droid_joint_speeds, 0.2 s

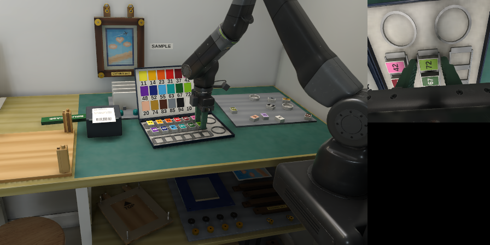R joints -32 56 82 0 42 116, 549 229 825, 0 0 -100, -99 -11 0, 43. Torso joints 487. Base. Camera -512 598 1382, 86 -25 -45, -25 -97 5

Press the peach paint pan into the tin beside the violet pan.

[0.00, -0.05, 0.00, 0.00, 0.04, 0.00, 0.61, 0.001, 0.000, 0.000, 0.00]
